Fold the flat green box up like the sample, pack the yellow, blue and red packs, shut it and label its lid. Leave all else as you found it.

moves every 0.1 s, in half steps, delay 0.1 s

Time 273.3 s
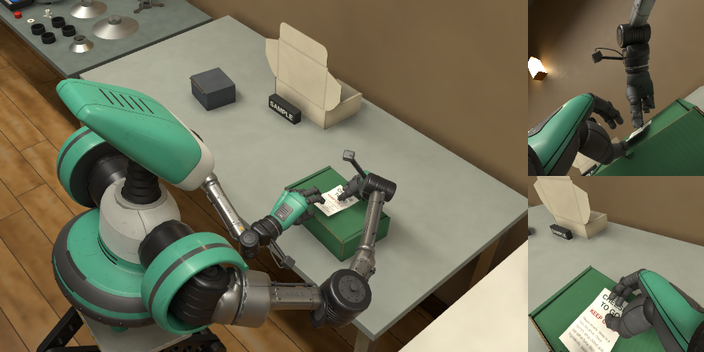C542 R557791553448581527557509582020t515528624i524565625m506562624r490540566l479539560e541756440 L534789537560549563459587472025t515475624i524435625m506435625r490460566l478461559e447770568

Rm500517505 L469502478e477534487
Rm500517505 L479502485e482526490
Rm500518505 Le492514494
Rm500518505
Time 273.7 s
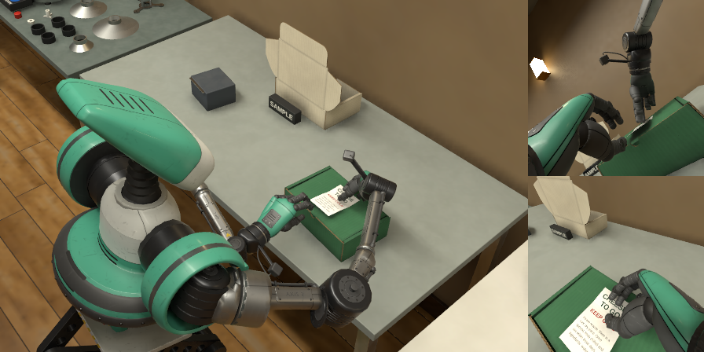C542 R557791553448581527557509581021t515528624i524565625m506563624r490540566l479539560e541756440 L528788532560549563459587472021t515471624i524435625m506435625r490460566l478461559e444775566

Rm500518505
Rm500519505
hold
Rm500519505
Rm500519505 L505504503
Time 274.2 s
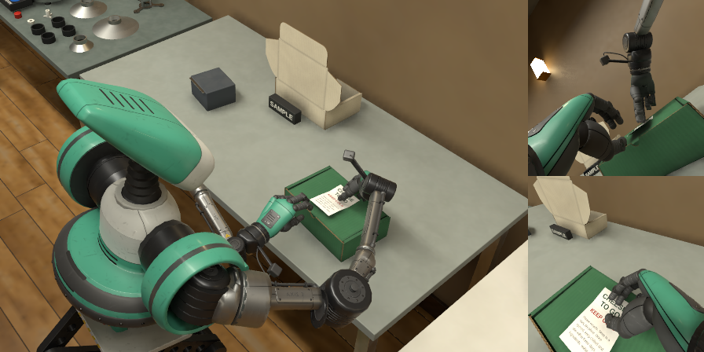C542 R557791553448581527557509581022t515528624i524565625m506565625r490540566l479539560e541756440 L528789532560549563459587472021t515471624i524435625m506435625r490460566l478461559e444775566

hold
Rm500519505
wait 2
Rm500519505 L498508506496500502500
L494516508491502503500e477512501
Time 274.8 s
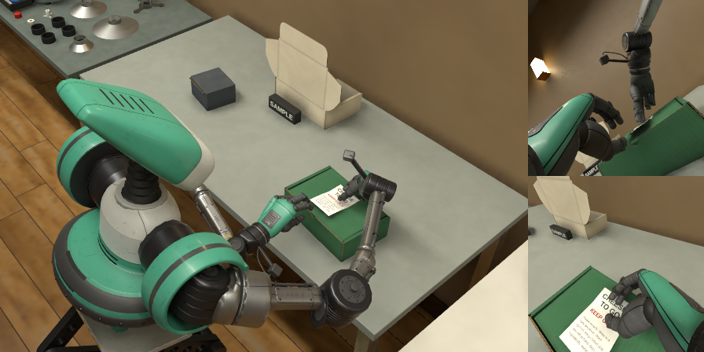C542 R557791553448581527557509581022t515528624i524565625m506565625r490540566l479539560e541756440 L528789533560550563458586471021t515471624i524435625m506435625r490460566l478461559e443775566

L489524512485502507500e463520504
L487530515484502509500e463516508
L489536516482504509500
Rm499518505 L492538519482504509500
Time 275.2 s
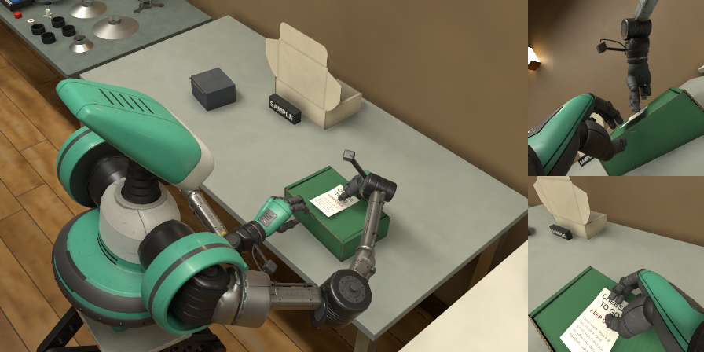C542 R557791553448581527557509581023t515528624i524565625m507566625r490540566l479539560e541756440 L525796535558560555453580462021t515471624i524435625m506435625r490460566l478461559e436778568

L499534519485502507500
R500516500 L506530519489502505500
R490516493 L511522515
R477518484 L514514512
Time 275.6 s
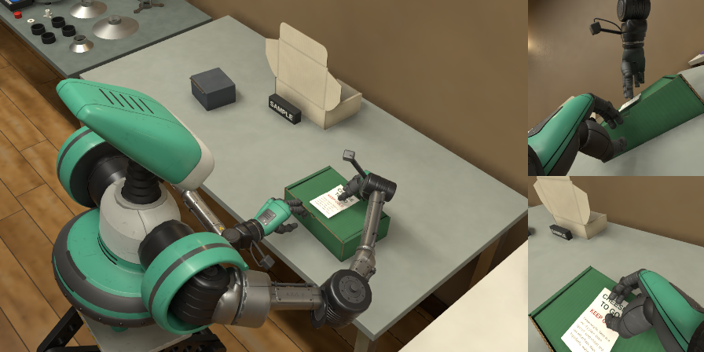C542 R557791552449582527558509581024t515528624i524565625m506569626r490540566l479539560e541756439 L526802538556567549450575457021t515471624i524435625m506435625r490460566l478461559e432778569

R468518480m500514504 L510508507
R463522479m500509503
R460522480m499502502
R462524478e501502474 L501500503499500502500
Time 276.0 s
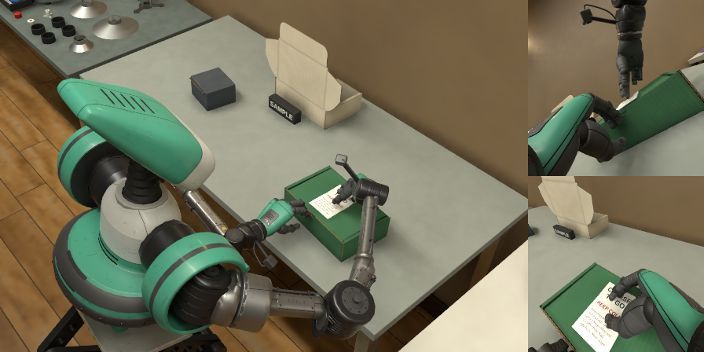C542 R551790548450582529558507581032t515528624i524565625m508584629r490540566l479539560e542757432 L527803539556566549450575457021t515471624i524435625m506435625r490460566l478461559e432779569

R463524477m498491501
R461522475m497487500
R461522475m497483500
R458524476m497479499
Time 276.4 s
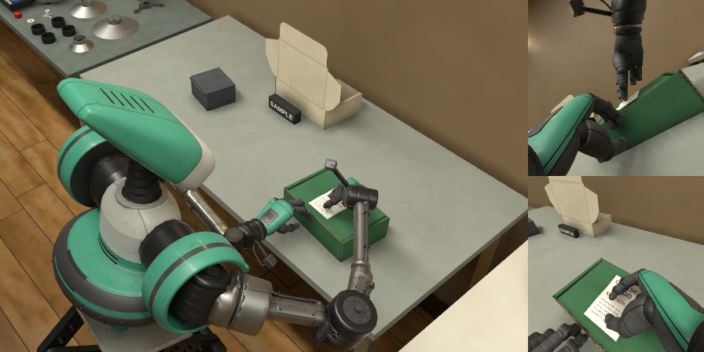C542 R546790544451582530559506581036t515528624i524565625m508593630r490540566l479539560e542756426 L527803539556567549449574456019t515471624i524436625m506437624r490460566l478461559e432778569

R454526475m497473498 Lm501498501
R455520474m497469496 L502498501m501497502
R481482475m496473494 L490476493m501497502
R502440480m498480492 L479456485m500497502e502490508
